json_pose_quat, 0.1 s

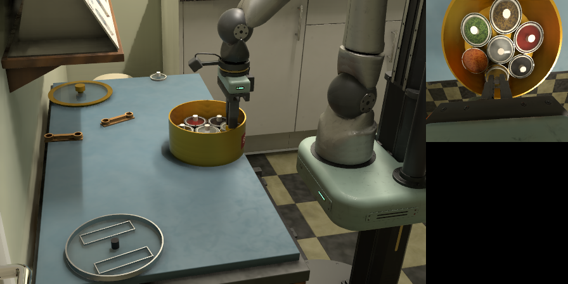R 345 16 908, 0 0 -100, 1 -100 0, 11. Base. Camera 638 1080 1452, -20 -86 -48, -98 22 2
{"arm": {"position": [0.345, 0.016, 0.908], "rotation": [0.000, -1.000, -0.003, 0.000], "gripper": 0.011}, "base": [0.000, 0.000, 0.000]}

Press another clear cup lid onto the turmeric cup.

{"arm": {"position": [0.345, 0.016, 0.901], "rotation": [0.001, -1.000, -0.003, 0.000], "gripper": 0.000}}
